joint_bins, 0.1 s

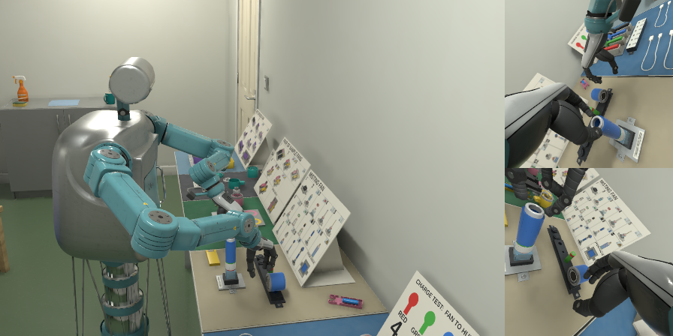R joints 74 57 -89 107 68 -41 10, 482 -201 133, 0 0 -100, 71 70 0, 44, tips 15 17 124, 23 76 125, 6 76 125. L joints 74 8 -87 114 34 -92 80, 388 -69 186, 0 0 -100, -94 34 0, 14, tips 15 -26 124, 15 -67 125, 6 -44 74. Torso joints 362. Base. Camera 440 -1494 920, 1 94 -34, 100 0 2

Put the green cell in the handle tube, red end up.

128 128 128 128 128 128 128 118 128 128 128 128 128 128 128 128 128 129 128 129 129 129 127 128 37 128 128 128 128 128 128 128 128 128 128 128 128 128
